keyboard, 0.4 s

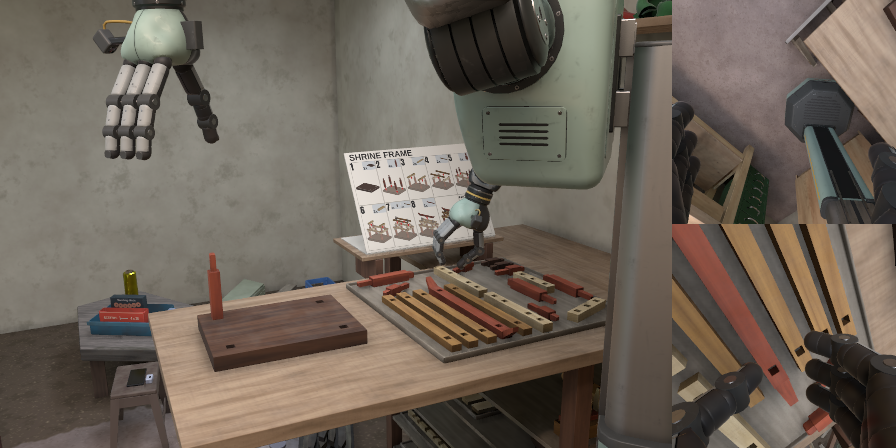R 258 437 1384, -36 93 0, -93 -36 -1, 32, tips 0 -25 145, 23 24 147, 0 24 147, -23 24 147. L -200 73 751, 0 100 0, 44 0 90, 126, tips 0 76 145, 23 -74 147, 0 -74 147, -23 -74 147. Base. Camera 559, -1 24 97, 100 3 0

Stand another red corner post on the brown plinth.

R> d85 f6 w14 i6 q11 l10 x1
